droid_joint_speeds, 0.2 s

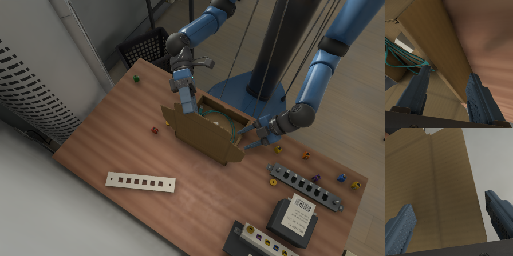R joints -5 5 106 54 -55 52, 605 -21 275, 65 72 -24, 32 3 95, 94. L joints 7 -7 103 35 -72 -34, 494 142 75, 45 -50 -74, 47 84 -28, 50. Torso joints 721. Base. Camera 875 191 944, -32 -25 -92, -60 80 -1

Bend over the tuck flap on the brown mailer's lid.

[-0.02, 0.02, -0.04, -0.01, 0.02, 0.01, 0.00, 0.01, 0.01, -0.02, 0.01, 0.00, -0.01, 0.48, 0.000, 0.000, 0.000, 0.00]
